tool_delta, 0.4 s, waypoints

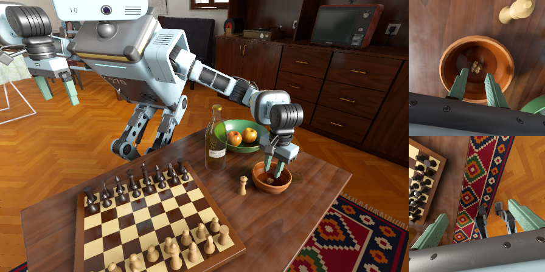R -451 233 593, 0 100 0, -93 0 37, 110. L 233 463 515, -1 100 0, -62 0 79, 32. Camera 523, 0 53 85, 100 0 0

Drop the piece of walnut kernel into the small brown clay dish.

R500500500 L501502434500500500528
